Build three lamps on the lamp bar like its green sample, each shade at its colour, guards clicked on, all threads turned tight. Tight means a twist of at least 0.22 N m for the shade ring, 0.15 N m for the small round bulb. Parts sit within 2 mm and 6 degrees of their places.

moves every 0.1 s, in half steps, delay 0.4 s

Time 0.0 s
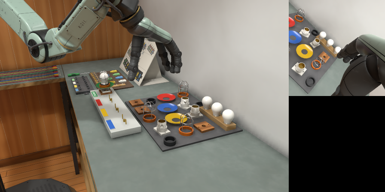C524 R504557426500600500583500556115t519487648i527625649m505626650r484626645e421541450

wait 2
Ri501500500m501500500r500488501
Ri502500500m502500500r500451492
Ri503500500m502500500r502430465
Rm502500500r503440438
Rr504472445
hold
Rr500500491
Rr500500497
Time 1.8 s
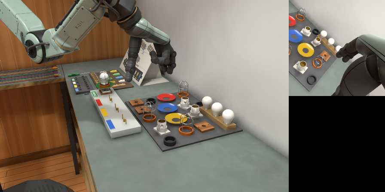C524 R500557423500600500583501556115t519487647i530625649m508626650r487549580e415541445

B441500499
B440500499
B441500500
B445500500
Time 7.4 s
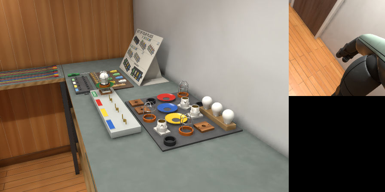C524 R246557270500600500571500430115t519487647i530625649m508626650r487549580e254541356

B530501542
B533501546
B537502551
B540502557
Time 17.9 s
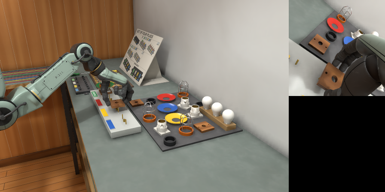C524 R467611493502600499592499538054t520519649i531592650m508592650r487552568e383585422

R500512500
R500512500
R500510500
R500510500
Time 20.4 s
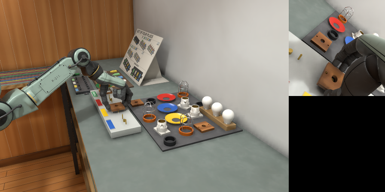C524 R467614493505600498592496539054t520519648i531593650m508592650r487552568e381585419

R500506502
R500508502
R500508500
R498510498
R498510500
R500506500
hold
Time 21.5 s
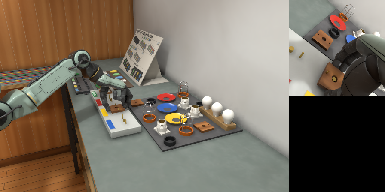C524 R467617493505600497592496538054t520519648i531593650m508592650r487552568e381585419

R500492500
Rt500499500i500501500m500501500
Rt500499500i500501500m500501500
Rt500496500i500505500m500505500r500498505
Ri500504500r500497508
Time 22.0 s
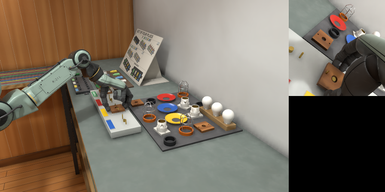C524 R467616493505600497592496538056t520518649i531594650m508593650r487552568e381585419

Rr500497508
R500496500500498502500t500499500r500499506
R504480504502490506500t500496500i500504500m500504500r500500504
R509466511505478510500r500500503
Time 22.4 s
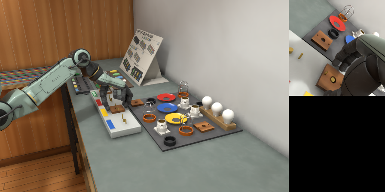C524 R467616493505600498592496539063t520515649i531597650m508597650r487550572e381585420

R519466521503460508500
R526474532500444502500
R528484538500438500500
R530492540500438500500
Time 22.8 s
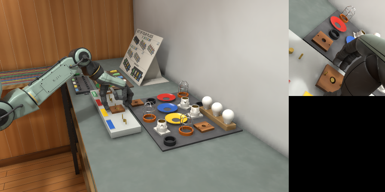C524 R467612494501600500589499546070t520512649i531601650m508601650r487549579e383585422

R530496540500438500500
R530498538502438500500
R530502538502438502500
R530504540500438502500
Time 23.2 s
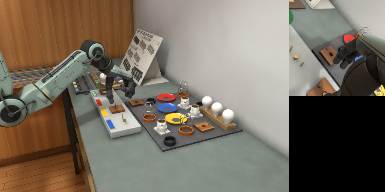C524 R473608502500600499560500580072t519511649i531601650m508602650r487548579e395585430

R530508540500438500500
R528514538500440500500
R526522536502442500500
R524530532502446500500
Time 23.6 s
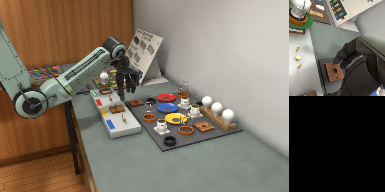C524 R480608511500600500516500599072t519511649i531601650m508602650r487548579e411580439

R517538521500462500500
R509538513500482500500
R504524504
hold
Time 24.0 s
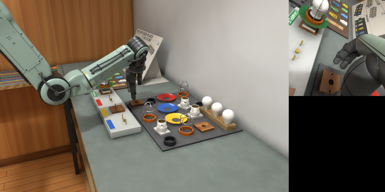C524 R485612518500600500476500597072t519511649i531601650m508602650r487548579e427572448

hold
hold
R500508500502500500500
R500516500
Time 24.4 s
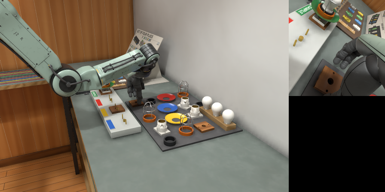C524 R487619520500600500464500593072t519511649i531601650m508602650r487548579e430570450

R500520500502500500500
R502520500502500500500t500503500i500498500m500498500
R500516500t500506500i500494500m500495500
R500510500t500510500i500491500m500492500
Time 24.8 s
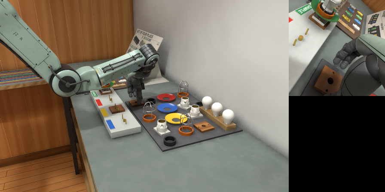C524 R487620520500600501464499593072t519511649i531601650m508602650r487548579e429571449

Rt500512500i500489500m500490500
R500510502t500504500i500499500m500499500
R500512502t500508500i500499500m500499500r500500498
R498514502t500510499i500498500m500498499r500500496
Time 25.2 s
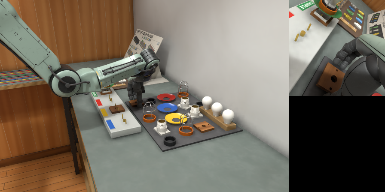C524 R487623520500600501464499593065t520512649i531596650m508597650r487548579e430571449

hold
Rr500500496
Rt500510500i500496500m500497500r500500497
Rr500500497
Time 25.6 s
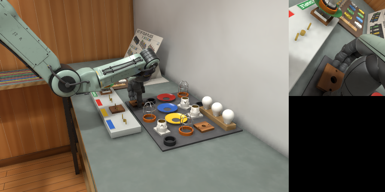C524 R487623520500600500464500593059t520515649i531593650m508593650r487549578e430570450

R498512500r500501497
R496498502
R492478501500500500500t500510499i499496499m500496499r500501497
R472450500
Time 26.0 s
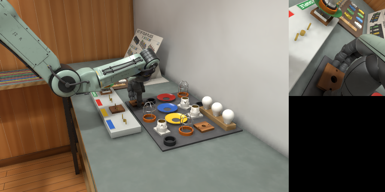C524 R487623520500600501464499593055t520517649i531591650m508591649r487549573e430570450

R444432496t501509499r500501497
R418434497500502500500
R402442498
R404466498498502502500r500501499
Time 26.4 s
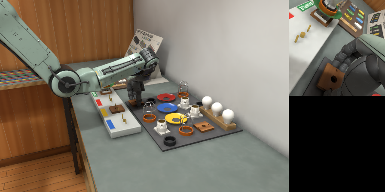C524 R486620520500600500464500593054t519518649i531591650m508592650r487550570e427572449

R414490496
R440514498
R468532500
R488528499
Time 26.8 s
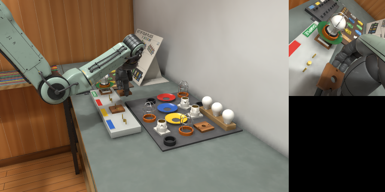C524 R465606520502600500466500594054t520518649i530591650m508591650r487551568e415578445

R498512500
R500502500
hold
hold
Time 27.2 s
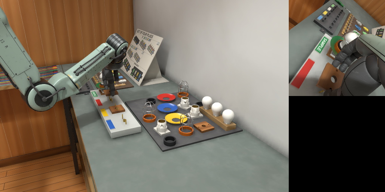C524 R457610519501600500466501594054t520518649i530591650m508591650r487551567e409580442

R500502500
R500506500
R500508500
R500510500
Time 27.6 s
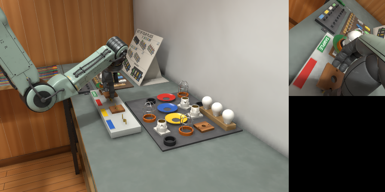C524 R457610519500600500466500594054t520518649i530591650m508591650r487551567e409580442

R498510500
R498510500
R500512500
R500512500
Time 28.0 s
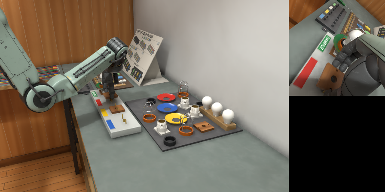C524 R457612520500600500465500594054t520518649i530591650m508591650r487551567e408581442

R500510500
R500510500
R500510500
R500510500
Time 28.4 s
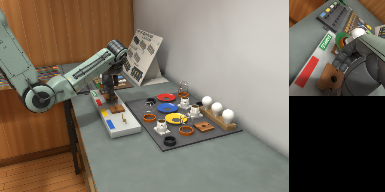C524 R457615519500600500465501594054t520518649i530591650m508591650r487551567e408581441

R500508500500500500500
hold
hold
Rt500508499i500497500m500497499
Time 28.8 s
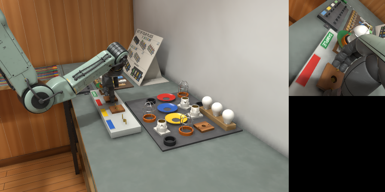C524 R457617519500600500466500594054t520518649i530591650m508591650r487551567e407581441

R498498502t500503500i500499500m500499500
R498496502t500499500i500501500m500501500
R500494502
R500494502i500501500
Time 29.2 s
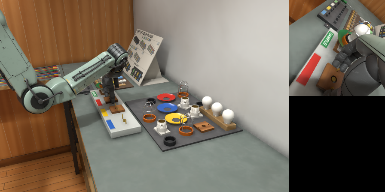C524 R457617519500600500466500594054t520518649i530591650m508591650r487551567e407581441

Rt500499500i500501500m500502500
Rt500498500i500503500m500504500
Rt500496500i500505500m500508500r500499502
Rt500497500i500505500m500509500r500498506
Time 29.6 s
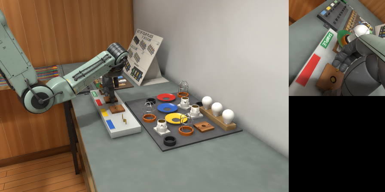C524 R457616520500600500466500594056t520517649i531592650m508591650r487551567e407581441

Rt500499500m501510500r500499508
R500498502500500500500i500501500r500499507
R504482500500506500500t500498500i500503500m501512500r500499506
R514466497500514500500m501511500r500499504
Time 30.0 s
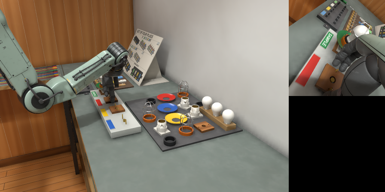C524 R457616519500600500466500594062t520514649i531596650m508594649r487550569e407581441

R543462487500526500500m500508500r500499503
R570468476500540500500m500499500
R580480471500552500500m499495500
R578492471498560500500m500494500
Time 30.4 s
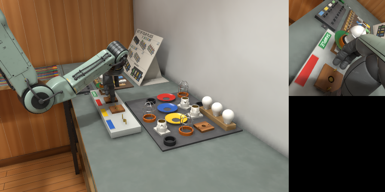C524 R458612519500600500471500596071t520513649i531599650m509605649r487549578e408581441

R574494471498562500500
R574494471500564498500
R572496469500564498500
R572496467498562498500
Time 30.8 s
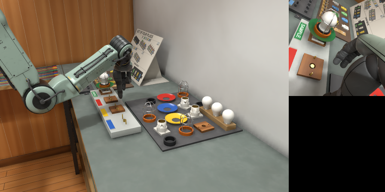C524 R474607513499600500508500600070t520512649i531600650m508602649r487548579e410581439

R574494465498562498500
R572494465500564498500
R570494464500564498500
R570494464498564498500
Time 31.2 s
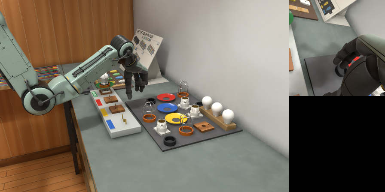C524 R491606506499600500553500585070t520512649i531600650m509601649r487548579e410581438

R571494462498564498500
R569494460498562498500
R569494458498562498500
R569494456498564498500
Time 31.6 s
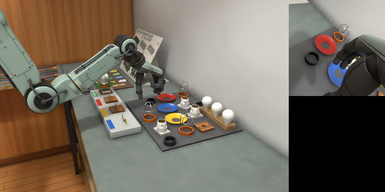C524 R506605498499600501586501550070t520512649i531600650m509601649r487548579e414579439

R567494456498564498500
R565494454498564498500
R565496452498564500500
R563498450498562500500
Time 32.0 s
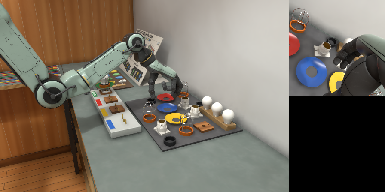C524 R522603489499600501600501505070t520512649i531600650m509601649r487548579e422576443

R561500450498562500500
R559504450498562500500
R553510451498558500500
R547516455498552498500
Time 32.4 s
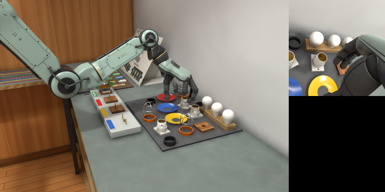C524 R536603478499600501591501458070t520512649i531600650m509601649r487548579e434569448

R539522460498544498500
R532532468498534500500
R526538474498526500500
R522540475498522500500
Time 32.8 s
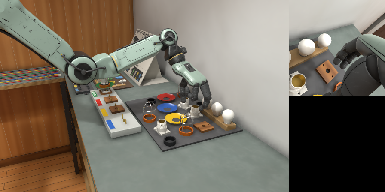C524 R549605467500600501561501421070t520512649i531600650m509601649r487548579e447558452

R515542483500516500500
R509542491500510498500
R502526496
hold
